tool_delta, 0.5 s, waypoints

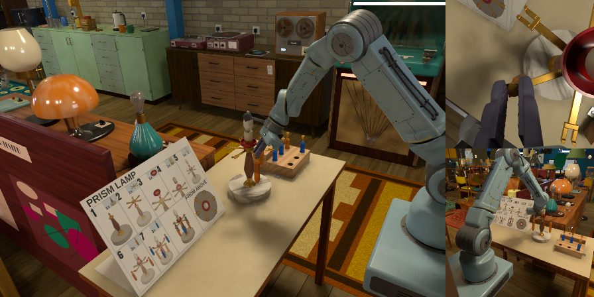R 84 547 998, -56 82 -9, -15 1 99, 13. Camera 760, -3 47 88, 100 6 0

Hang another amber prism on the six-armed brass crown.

R497503504500500500487
